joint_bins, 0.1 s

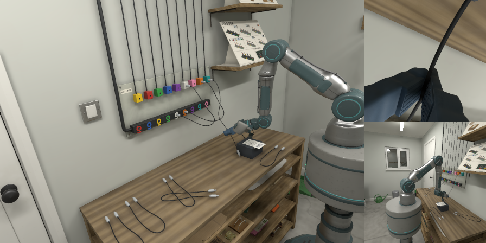R joints -4 48 131 -11 -65 0, 620 91 134, 87 25 -42, -27 96 1, 0. Torso joints 247. Base. Camera -103 1182 716, 67 -66 -35, -72 -68 -9

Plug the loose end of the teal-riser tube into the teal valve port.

129 124 129 127 131 129 0 128 128 128 128
